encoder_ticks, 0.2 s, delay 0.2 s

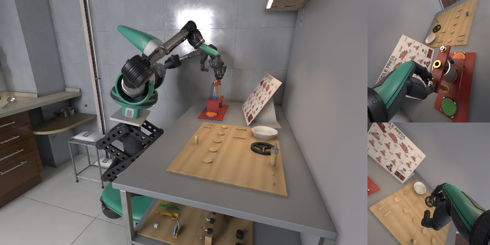R joints 151 66 -95 114 -86 90 -132, 470 -234 328, 6 0 -100, 100 1 6, 17, tips 17 24 106, 17 70 108, 6 43 74, -10 40 66, -21 39 59. L joints 135 61 -102 90 123 -73 -31, 552 241 234, 1 1 -100, -51 86 0, 7, tips 16 -35 124, 24 -58 125, 5 -56 124, -10 -41 57, -22 -41 52. Torso joints 163. Base. Camera 393 -1259 447, -5 94 -35, 100 6 0
3766,2800,971,3351,1068,3076,543,17,17,24,106,17,70,108,6,43,74,-10,40,66,-21,39,59,3581,2744,889,3068,3445,1214,1697,7,16,-35,124,24,-58,125,5,-56,124,-10,-41,57,-22,-41,52,163,0,0,2048

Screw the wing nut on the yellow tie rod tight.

3768,2800,972,3350,1069,3078,543,17,17,24,106,17,69,108,6,43,74,-10,40,66,-21,39,59,3510,2630,939,2865,3588,1010,1316,0,16,-37,123,24,-57,125,5,-56,124,-10,-41,57,-21,-41,52,162,0,0,2048
